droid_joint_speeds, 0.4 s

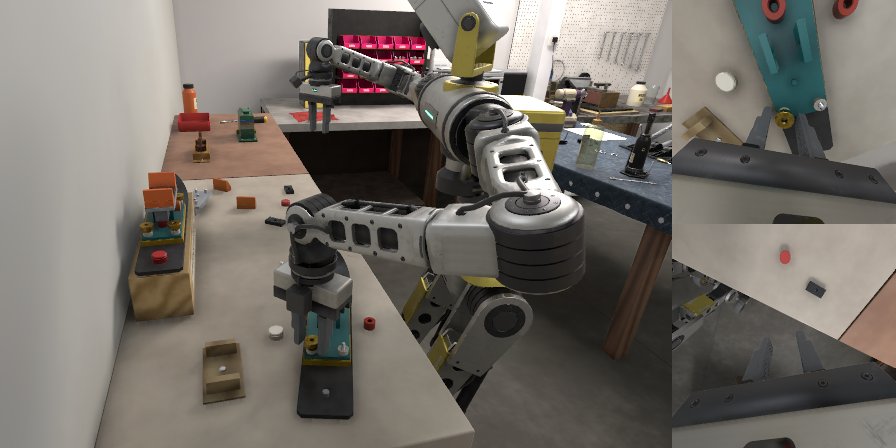R joints 66 85 -48 116 96 -108 -22, 337 -389 212, 0 0 -100, 81 -59 0, 34. L joints 73 82 -89 123 79 -78 -80, 332 339 46, 0 0 -100, -85 53 0, 34. Torso joints 432. Base. Camera 319 908 514, -3 -91 -42, -100 1 3

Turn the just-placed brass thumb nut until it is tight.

[0.00, 0.00, 0.00, 0.00, 0.00, 0.00, 0.00, 0.69, 0.13, 0.00, -0.14, 0.00, 0.01, 0.02, 2.25, 0.69, -0.001, 0.000, 0.000, 0.000]
